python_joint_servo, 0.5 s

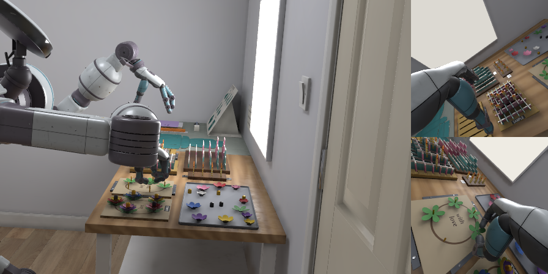R joints 125 17 -95 123 51 -75 76, 560 201 40, 0 0 -100, 81 58 0, 12, tips 24 34 133, 26 78 135, 9 54 88. L joints 23 67 57 117 79 -100 7, 501 623 242, 0 0 -100, -100 0 0, 119, tips 21 14 152, 30 -130 154, 6 -130 154. Torso joints 277. Camera 742 -1548 538, -1 98 -18, 100 2 7
right.servo_j([2.184, 0.298, -1.650, 2.147, 0.886, -1.314, 1.330])
right.gripper.move(0.012)
right.move_thumb(0.024, 0.034, 0.133)
right.move_index(0.026, 0.078, 0.135)
right.move_middle(0.009, 0.054, 0.088)
left.servo_j([0.397, 1.166, 1.003, 2.043, 1.378, -1.754, 0.124])
left.gripper.move(0.119)
left.move_thumb(0.021, 0.014, 0.152)
left.move_index(0.030, -0.130, 0.154)
left.move_middle(0.006, -0.130, 0.154)
torso.move(0.277)

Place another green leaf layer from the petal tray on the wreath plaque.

right.servo_j([2.171, 0.298, -1.659, 2.145, 0.867, -1.316, 1.339])
right.gripper.move(0.011)
right.move_thumb(0.024, 0.034, 0.132)
right.move_index(0.026, 0.077, 0.134)
right.move_middle(0.009, 0.054, 0.089)
